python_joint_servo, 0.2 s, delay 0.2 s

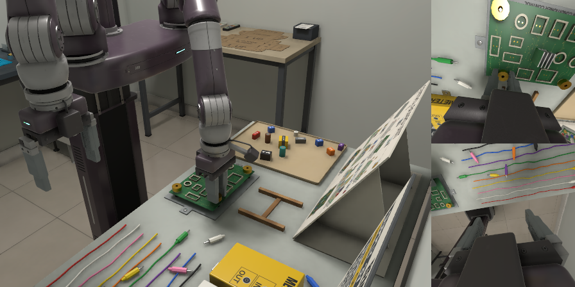R joints 45 15 29 107 0 29 -46, 299 -428 244, 0 1 -100, 0 -100 -1, 94. L joints -43 64 26 59 0 30 -138, 404 -131 40, 0 0 -100, 2 100 0, 23. Torso joints 824. Base. Camera 833 -740 606, -50 71 -50, 82 57 -2
right.servo_j([0.788, 0.267, 0.509, 1.871, 0.007, 0.499, -0.794])
right.gripper.move(0.094)
left.servo_j([-0.750, 1.124, 0.453, 1.035, -0.003, 0.528, -2.406])
left.gripper.move(0.023)
torso.move(0.824)
base.move(0.000, 0.000, 0.000)

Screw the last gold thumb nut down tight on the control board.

right.servo_j([0.787, 0.266, 0.510, 1.872, 0.007, 0.498, -0.793])
left.servo_j([-0.748, 1.123, 0.454, 1.036, 0.000, 0.528, -2.980])
left.gripper.move(0.019)
